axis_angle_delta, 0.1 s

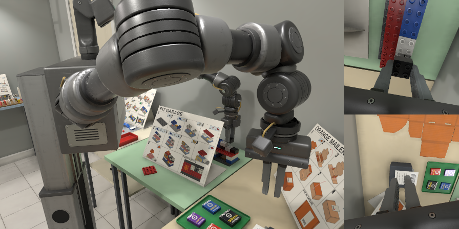R 479 -471 336, -1 0 -100, -83 56 0, 12. L 643 221 120, 0 0 -100, 81 59 0, 31. Base. Camera 237 -863 652, 10 94 -33, 99 -11 -4

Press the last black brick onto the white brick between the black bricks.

right position: 0.0 0.0 0.0
left position: 0.0 0.0 0.0; rotation: 0.13 -0.38 0.92 0.2; gripper: 0.0
base: 0.0 0.0 0.0
